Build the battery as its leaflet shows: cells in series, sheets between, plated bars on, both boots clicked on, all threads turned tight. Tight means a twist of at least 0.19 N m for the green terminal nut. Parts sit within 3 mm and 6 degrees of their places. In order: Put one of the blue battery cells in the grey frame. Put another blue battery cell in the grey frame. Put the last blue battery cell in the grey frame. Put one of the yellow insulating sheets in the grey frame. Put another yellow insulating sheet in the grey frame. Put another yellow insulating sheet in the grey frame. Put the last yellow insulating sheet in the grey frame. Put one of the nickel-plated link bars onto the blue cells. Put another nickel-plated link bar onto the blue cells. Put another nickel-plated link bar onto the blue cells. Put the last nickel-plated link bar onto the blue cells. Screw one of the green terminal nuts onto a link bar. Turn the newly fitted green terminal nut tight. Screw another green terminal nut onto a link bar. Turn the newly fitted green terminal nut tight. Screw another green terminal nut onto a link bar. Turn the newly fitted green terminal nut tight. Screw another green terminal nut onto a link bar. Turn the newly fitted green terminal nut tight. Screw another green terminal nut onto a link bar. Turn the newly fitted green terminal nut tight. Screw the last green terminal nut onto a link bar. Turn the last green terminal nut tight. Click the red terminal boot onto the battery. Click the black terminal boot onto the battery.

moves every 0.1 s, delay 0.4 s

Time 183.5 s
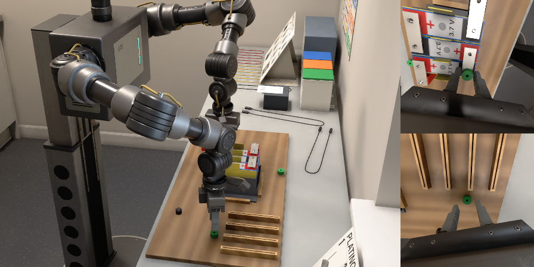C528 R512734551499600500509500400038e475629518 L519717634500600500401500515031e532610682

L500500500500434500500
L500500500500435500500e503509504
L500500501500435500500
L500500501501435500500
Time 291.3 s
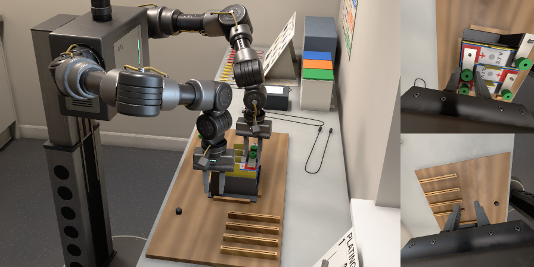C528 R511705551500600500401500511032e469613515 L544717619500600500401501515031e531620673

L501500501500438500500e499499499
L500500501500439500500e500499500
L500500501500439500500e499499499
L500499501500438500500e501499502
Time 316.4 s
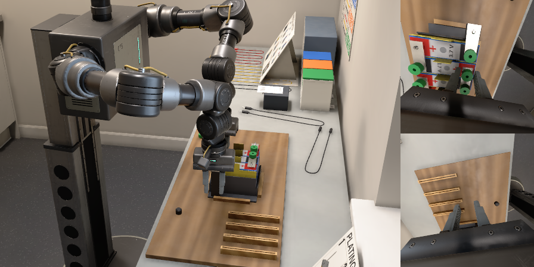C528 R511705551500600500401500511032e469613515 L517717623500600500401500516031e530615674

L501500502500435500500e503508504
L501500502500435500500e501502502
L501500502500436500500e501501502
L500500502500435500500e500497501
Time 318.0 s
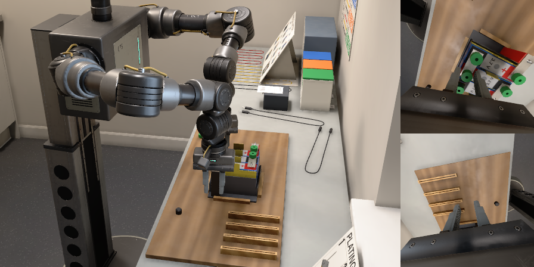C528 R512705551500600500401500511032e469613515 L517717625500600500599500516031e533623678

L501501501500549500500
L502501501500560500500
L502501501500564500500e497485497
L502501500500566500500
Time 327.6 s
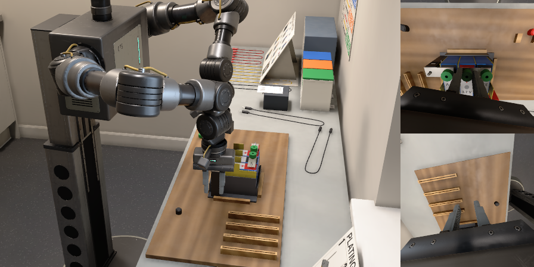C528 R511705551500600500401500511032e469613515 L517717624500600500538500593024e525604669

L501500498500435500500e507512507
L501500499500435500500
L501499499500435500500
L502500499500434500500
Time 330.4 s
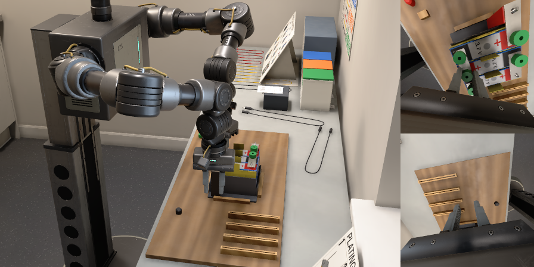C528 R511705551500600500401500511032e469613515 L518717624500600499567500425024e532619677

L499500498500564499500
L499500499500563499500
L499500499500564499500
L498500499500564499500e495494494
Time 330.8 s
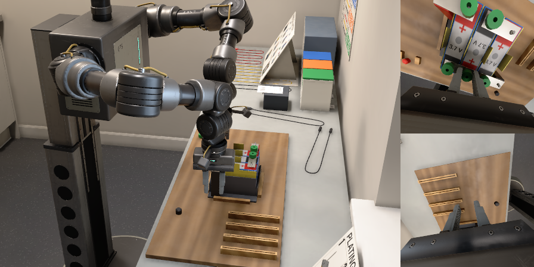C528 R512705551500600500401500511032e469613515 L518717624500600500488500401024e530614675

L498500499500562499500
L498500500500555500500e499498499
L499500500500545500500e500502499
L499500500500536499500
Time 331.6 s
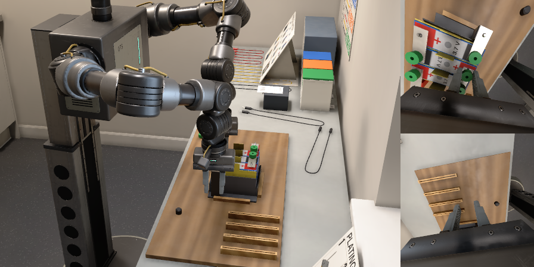C528 R512705551500600500401500511032e469613515 L517717623500600500400500509024e527608670

L500500501500516500500
L500500501500514500500
L500500501500513500500
L500500501500509500500
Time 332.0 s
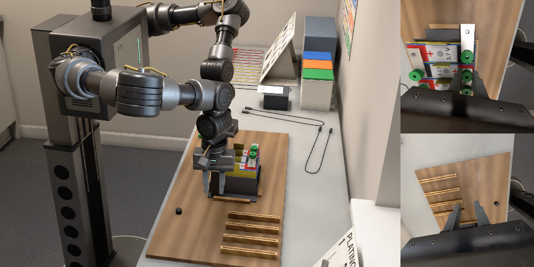C528 R511705551500600500401500511032e469613515 L517717623500600500409500541023e526607670

hold
hold
L500500500500501500510
L500500500500501500509
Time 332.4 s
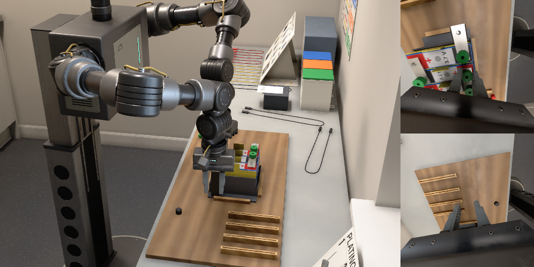C528 R511705551500600500401500511032e469613515 L517717623500600500417500556022e527608670

hold
hold
hold
hold
L500495501
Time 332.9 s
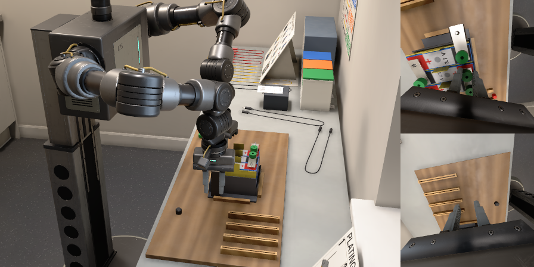C528 R511705551500600500401500511032e469613515 L517717623500600500418500557028e527608670

L500490502500499500500
L499483506500493500500
L497480512500485500500
L495481525500474500500
L493486538500464500500
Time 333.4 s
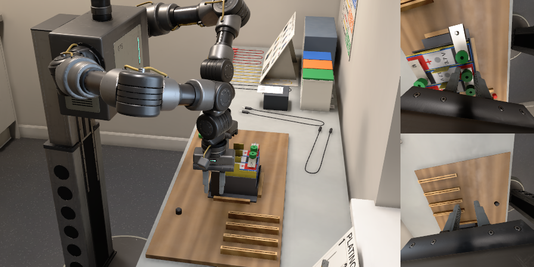C528 R512705551500600500401500511032e469613515 L517717623500600500418500558031e527607670

L490496552500456500500
L488505561500452500500e517504545
L487514568500450501500e516510547
L487518569500451501500
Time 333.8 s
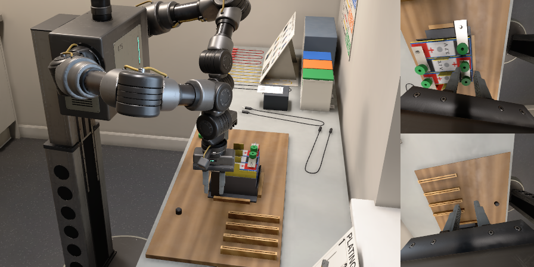C528 R511705551500600500401500511032e469613515 L516710628500600500409500542031e528602676

L486520569500452501500
L486522569501452500500
L486524569501452500500e511534556
L487525567500451500500e507540562
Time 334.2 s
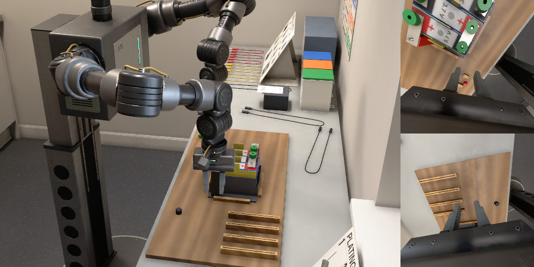C528 R512705551500600500401500511032e469613515 L512711650500600499402500481031e534603693

L488526563500452500500e502540566
L489526557500454500500e497528552
L491523545501460500500e494522542
L493519533501467500507e492526540
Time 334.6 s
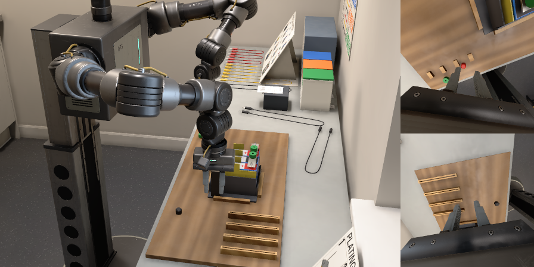C528 R511705551500600500401500511032e469613515 L506719676500600500432500427031e539613713

L495515520501478500500e493527533
L498510511500487500500e494518521
Le497509509
hold
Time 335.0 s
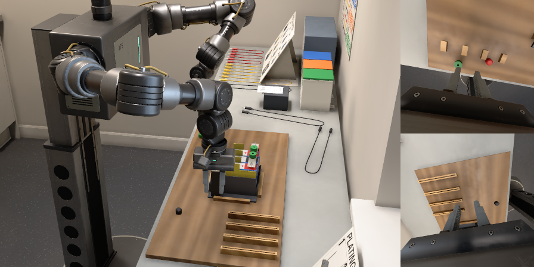C528 R512705552500600500401500511032e469613515 L501729698500600499487499401031e538625735

hold
hold
hold
hold
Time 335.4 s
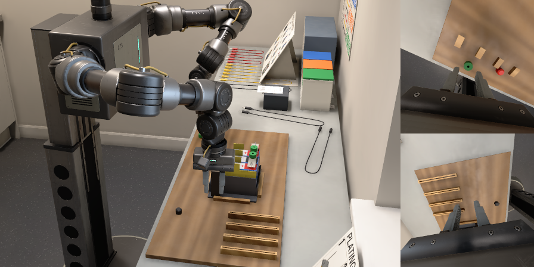C528 R511706552500600500401500511032e469614515 L500734704500600499509499400038e535633745

L500507499e499511502
L501514498e496522505
L501522498e494532510
L502525500501499500500e493534511
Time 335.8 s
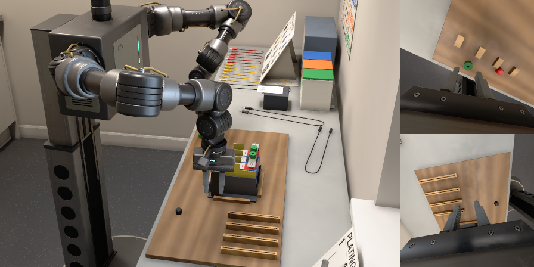C528 R511705551500600500401500511032e469613515 L500733704500600500509500400038e535633745

L501522500
L500515500500500500500
hold
hold
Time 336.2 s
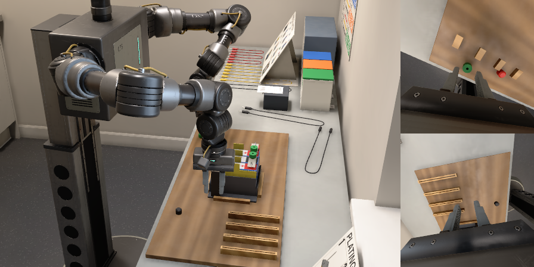C528 R511705551500600500401500511032e469613515 L500738703500600500509500400038e534640746

hold
hold
L500500500500500500462
hold
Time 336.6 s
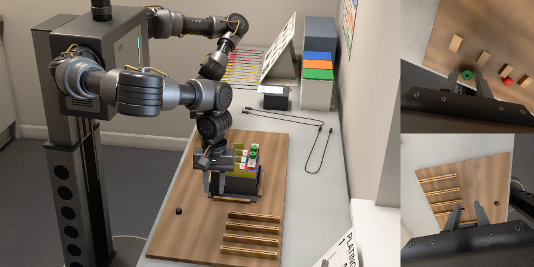C528 R512705551500600500401500511032e469613515 L501744703500600500509500400038e532648748

hold
hold
hold
hold
hold
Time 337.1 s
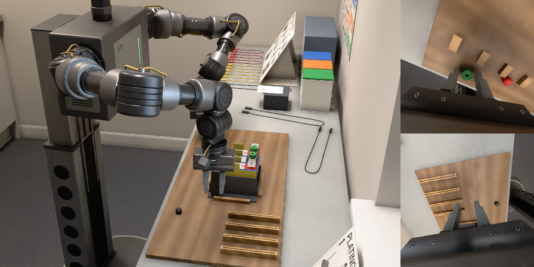C528 R512705551500600500401500511032e469613515 L501744703500600500509500400030e532648748

hold
L500497499500498500500
L501493497500495500500
L504485491500489500500
L507479484500482500500
L511472473500474500500
L515467464500467500500
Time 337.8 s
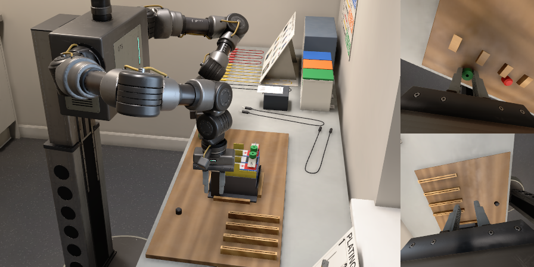C528 R512705551500600500401500511032e469613515 L501744703500600500510500400023e532647748

L520464454500461500500
L523464447500458500500
L524466442500457501500e505462451
L525468440500458501500
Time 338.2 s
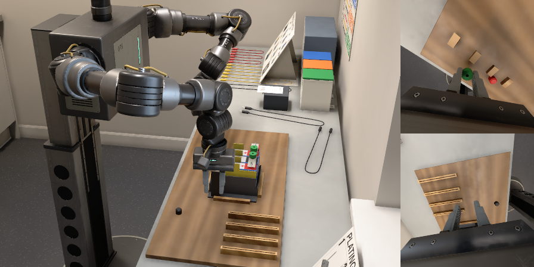C528 R511705552500600500401500511032e469613515 L503737697500600500531500405023e536641742

L526470439500458500500
L527472438500458500500
L527475437500458500500
L527478437499458500500
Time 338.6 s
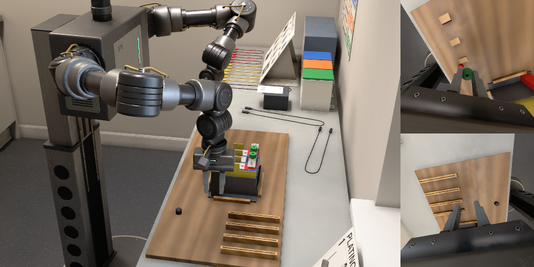C528 R511705551500600500401500511032e469613515 L512723678500600500576500435022e540626724

L528480437500457499500e490487450
L528483436500455499500e486484446
L527490436500454499500e484493445
L526497439499454499500e483507446
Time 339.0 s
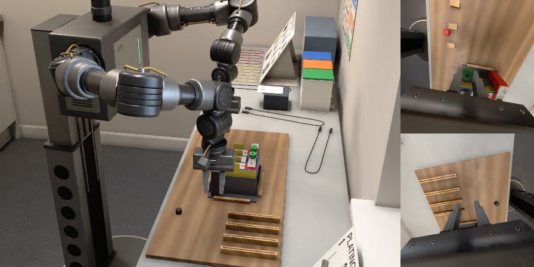C528 R511705551500600500401500511032e469613515 L522712654499600500599501485022e539617706

L523506447499456499500e483518450
L520512456499460499500e484521458
L515517468500468499500
L510516479500477499500
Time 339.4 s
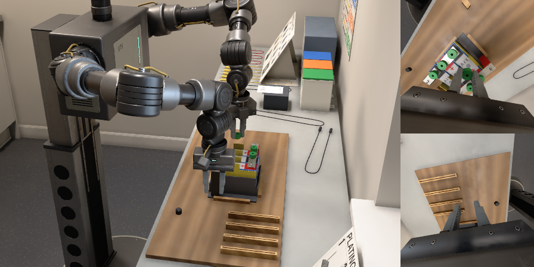C528 R512705551500600500401500511032e469613515 L533706630500600500590500543022e535613686

L505514489500486499500
L503510497499493499500
L502505500
hold
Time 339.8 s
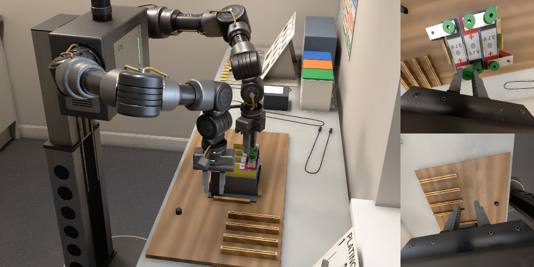C528 R512705551500600500401500511032e469613515 L541709612499600500555500583022e528620668

hold
hold
hold
L499501500
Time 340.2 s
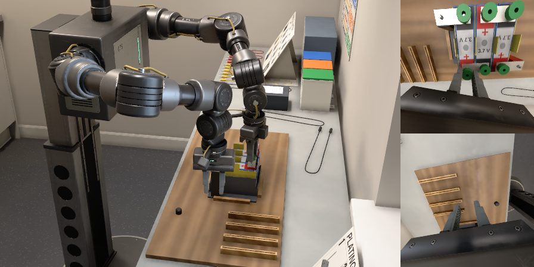C528 R511705551500600500401500511032e469613515 L543713609500600500544500590022e527624665

L499502500
L499503499
L499504499
L499505500
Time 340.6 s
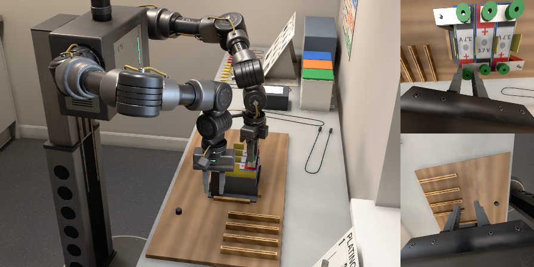C528 R511705551500600500401500511032e469613515 L543713609501600499544500590022e527624665

L500505501
L501505501
L501505500
L500505500
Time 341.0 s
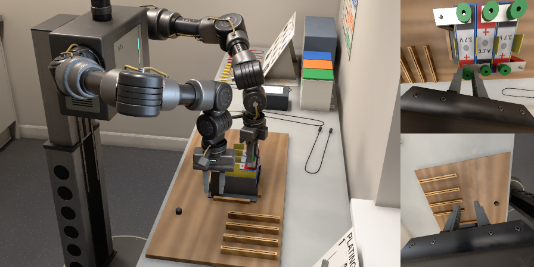C528 R511705551500600500401500511032e469613515 L543714608500600499544500590022e527625664

L500503500500500500500
L500500500
hold
hold
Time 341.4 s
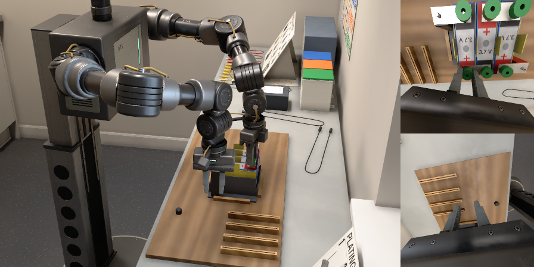C528 R512705551500600500401500511032e469613515 L543716608500600500544500590022e526627664

hold
hold
hold
L500500500500517500500
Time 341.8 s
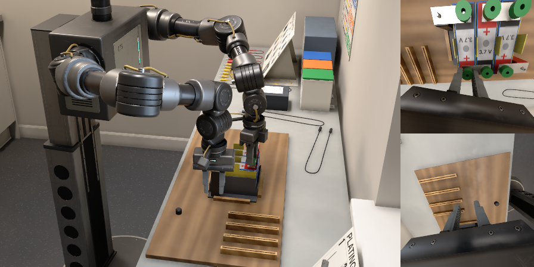C528 R512705551500600500401500511032e469613515 L543716608500600500544500590022e526627664

L500500500500535500500
L500500500500551500500
L499500500501558500500e496485496
L499500500501562500500
L499500500501562500500
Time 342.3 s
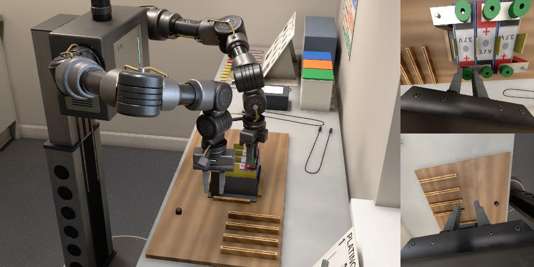C528 R511705551500600500401500511032e469613515 L543716608500600500549500587022e526626664

L499500500500562500500e498494498
L499500500500562500500e499497499
L499500500500562500500e499501498
L499500500500562500500e500500500
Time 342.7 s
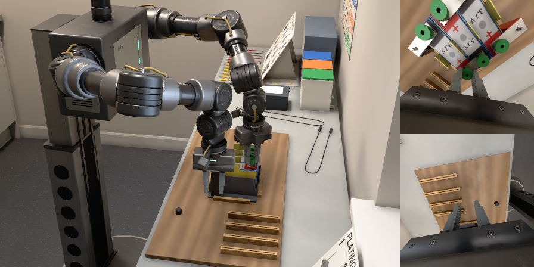C528 R511705551500600500401500511032e469614515 L543716608500600500595500531022e525621663

L499500501500562500500e499501498
L499500501500562500500e500500500
L499500501500562500500e500500500
L499500501500562500500e500500500
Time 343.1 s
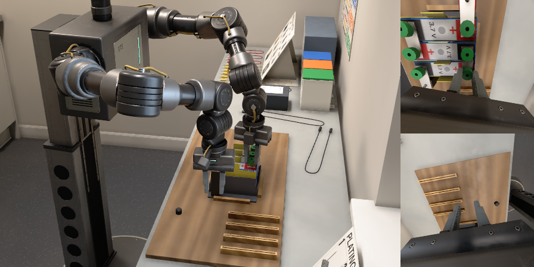C528 R512705551500600500401500511032e469613515 L543716608500600500587500451022e524619662

L499500501500562500500e500500500
L499500501500563500500e500500500
L499500501500563500500e501502501
L499500501500563500500e500500500
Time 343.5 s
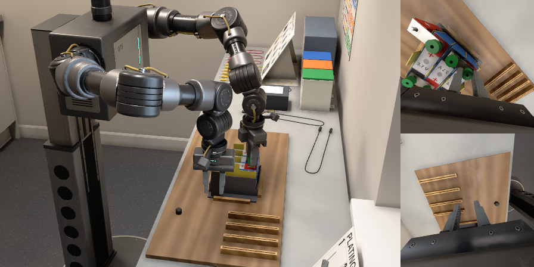C528 R512706551500600500401500511032e469613515 L543716608500600500523500403022e524619662

L500500501500562500500e500500500
L500500501500562500500e500500500
L500500501500562500500e501501501
L500500501500562500500e501502501
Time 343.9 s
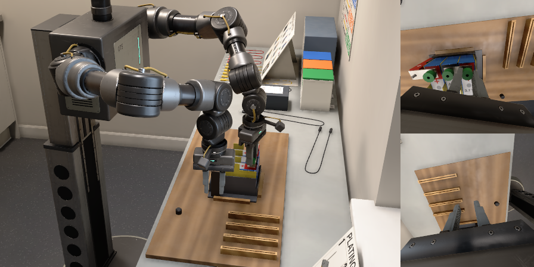C528 R512705551500600500401500511032e469613515 L543716609500600500443500418022e524619662

L500500501500563500500e500500500
L500500501500562500500e499498499
L500500501500563500500e499501498
L500500500500561500500
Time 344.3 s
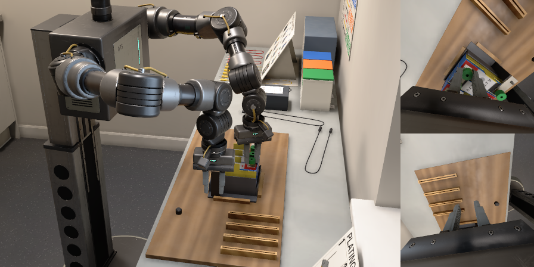C528 R511705551500600500401500511032e469613515 L543716609500600500401500486022e524619662

L500500500500556501500
L500500500500548500500
L500500500500530500500
L500500500501514500500
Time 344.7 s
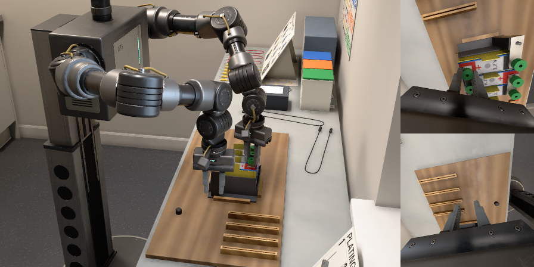C528 R511705551500600500401500511032e469613515 L543716609500600500423500564022e524619662

hold
hold
hold
L500500501500482500510
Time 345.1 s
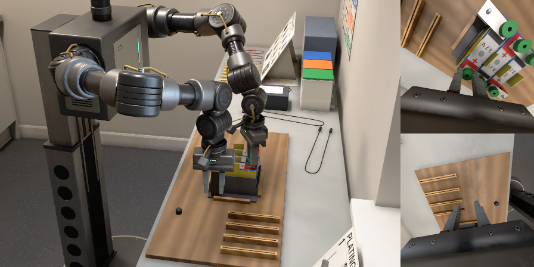C528 R511705551500600500401500511032e469613515 L543716609500600500476500597022e523616661

L500500501500464501509
L500500501500448501500
L500500501500442500500
L499501501501439500500
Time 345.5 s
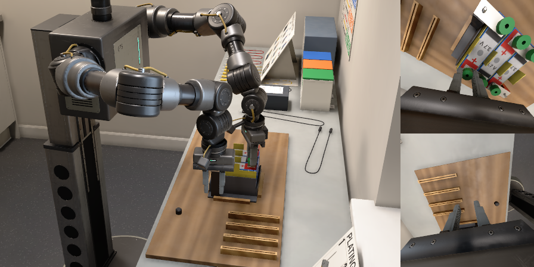C528 R511705551500600500401500511032e469613515 L543716608500600500479500598022e523616660

L499500501501438500500
L499500500500438500500
L500500500500438500500
L500500500500438500500e500508501
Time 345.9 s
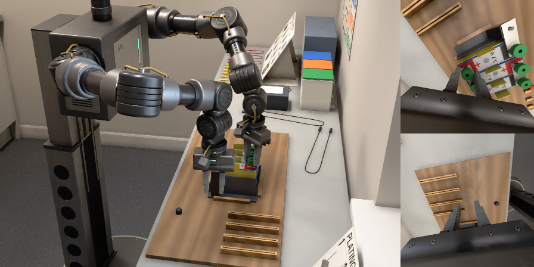C528 R512705551500600500401500511032e469613515 L543716609500600500428500570031e525620662

L499500500501438500500e501503499
L499499500501438500500e500498499
L499500500500437500500
L500500500500438499500e501501501
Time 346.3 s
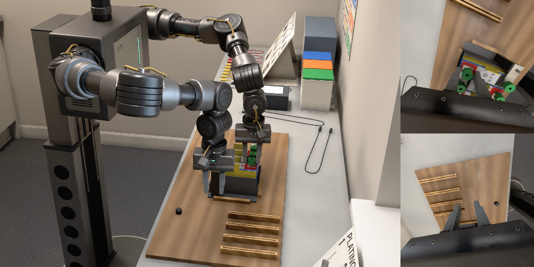C528 R511705551500600500401500511032e469613515 L543716609500600500400500494031e526626664

L500500500500437500500e499498500
L500500500501438500500e500496498
L499500500500438500500e499502500
L500499499500438500500e500499500
